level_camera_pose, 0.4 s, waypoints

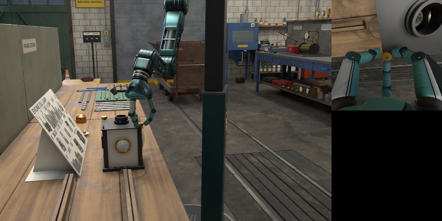R -102 330 1199, 0 100 0, 44 0 90, 28, tips 0 -22 152, 19 11 152, -19 11 152. Base. Camera 517, 0 23 97, 100 1 0
R475582550500600500544500590028t500500500i500500500m500500500 B500500500

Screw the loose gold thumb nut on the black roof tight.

R475582550500600500562500578007t500506498i491495497m509495497
